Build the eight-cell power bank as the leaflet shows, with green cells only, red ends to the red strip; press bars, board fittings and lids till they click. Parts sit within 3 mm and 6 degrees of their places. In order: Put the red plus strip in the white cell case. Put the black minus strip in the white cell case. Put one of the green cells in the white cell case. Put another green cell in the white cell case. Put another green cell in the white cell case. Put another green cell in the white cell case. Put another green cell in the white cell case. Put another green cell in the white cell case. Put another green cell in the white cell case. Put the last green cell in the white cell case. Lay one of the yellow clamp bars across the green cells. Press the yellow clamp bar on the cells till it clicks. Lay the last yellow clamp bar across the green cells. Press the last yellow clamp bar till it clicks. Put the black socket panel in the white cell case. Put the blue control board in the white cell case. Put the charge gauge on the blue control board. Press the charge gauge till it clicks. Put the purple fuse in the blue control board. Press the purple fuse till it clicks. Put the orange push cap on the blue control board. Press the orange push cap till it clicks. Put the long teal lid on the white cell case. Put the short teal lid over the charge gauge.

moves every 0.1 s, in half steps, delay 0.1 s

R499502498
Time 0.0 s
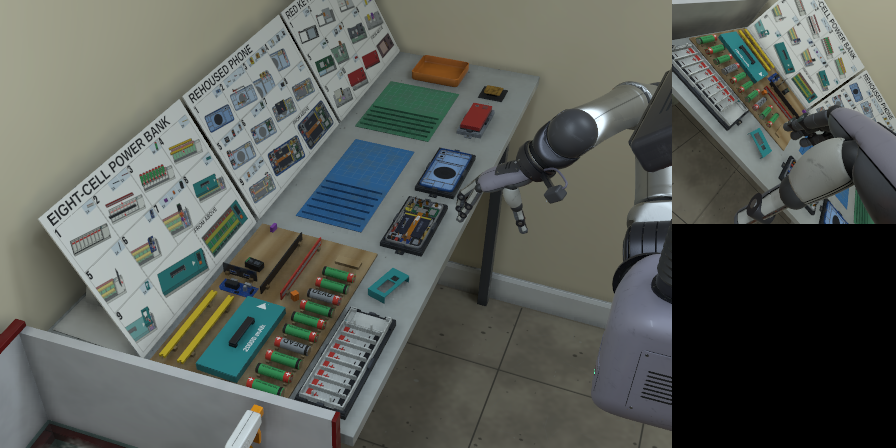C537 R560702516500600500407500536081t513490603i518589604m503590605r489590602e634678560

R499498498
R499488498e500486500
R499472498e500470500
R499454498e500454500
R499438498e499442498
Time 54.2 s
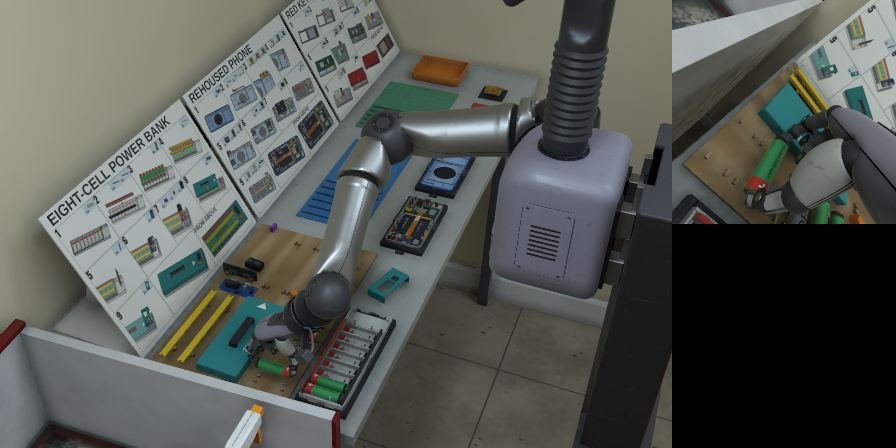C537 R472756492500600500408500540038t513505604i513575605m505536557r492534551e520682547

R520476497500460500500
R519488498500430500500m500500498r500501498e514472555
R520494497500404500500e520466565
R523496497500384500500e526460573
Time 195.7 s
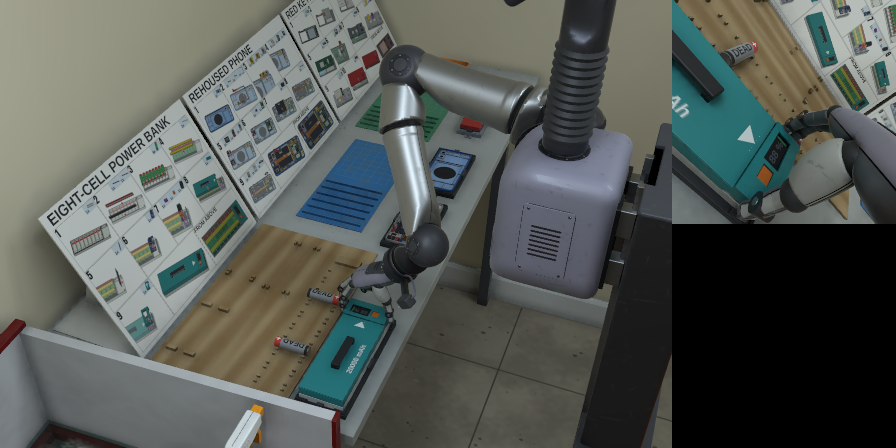C537 R511756522500600503409499541072t513496605i520580605m505581605r492536546e528663568

R500506500
R500506500497502500500e504508509
R501504502
R501506502496502501500
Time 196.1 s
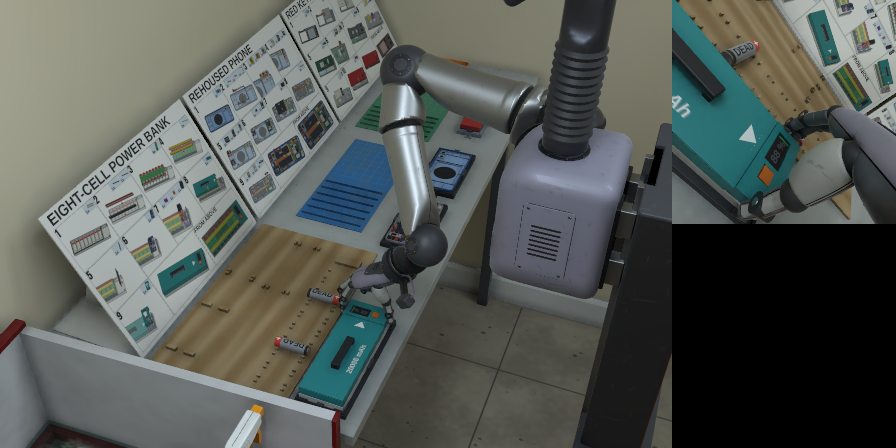C537 R511757522500600502409500541072t513496605i520580605m505581605r492536546e529664568

R501510502
R502514499498500501500
R502520499
R502524499
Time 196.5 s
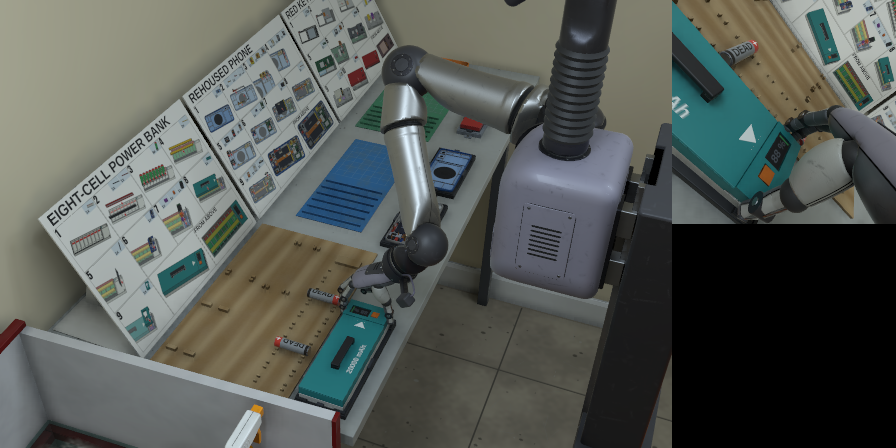C537 R512757522499600500409499542072t513496605i520580605m505581605r492536546e529664569

R500524500
R500520500
R500510500
R500502500
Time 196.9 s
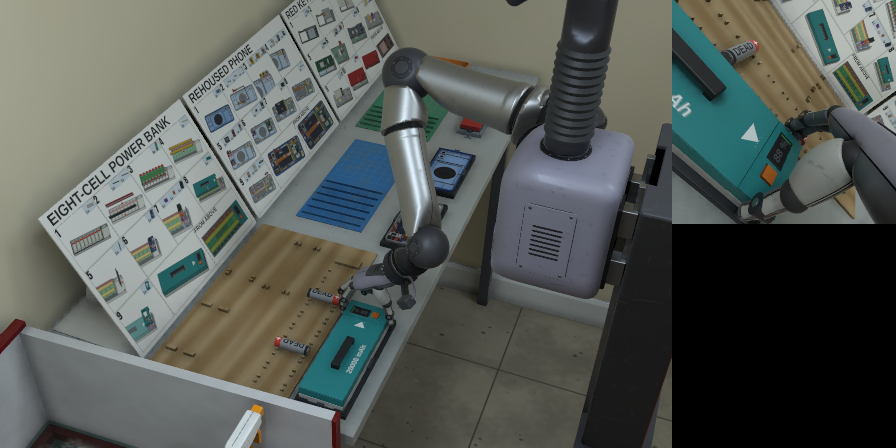C537 R512758522499600501409498541072t512495604i520580605m505581605r492536546e529665569

R500500500
hold
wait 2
Rt501525501i499488501m500489500
Rt500508501i500496500m500496500
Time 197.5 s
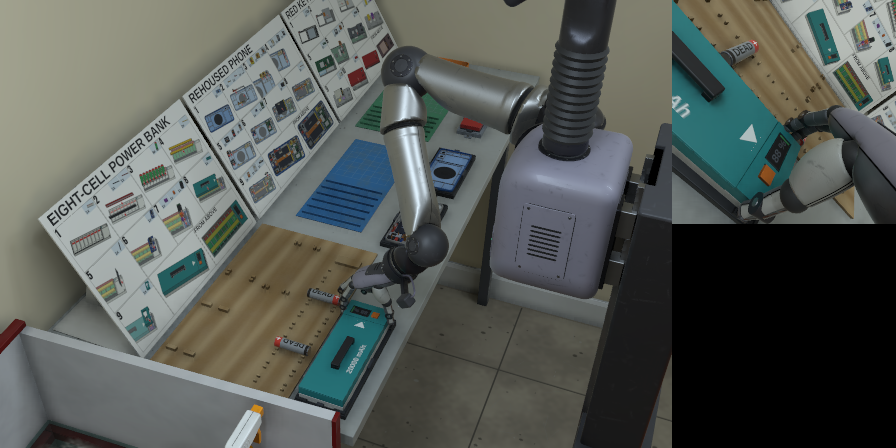C537 R512757522499600500409499541074t513495604i520581605m505581605r492536546e529665569

Rt500499500i500501500m500501500
Rt500498500i500502500m500502500
Rt500497500i500503501m500503500
Rt500497499i500504500m500504500
Rt500497499i500504499m500506500r500499504
Rr500498506
Rt500501500i500503499r500498507
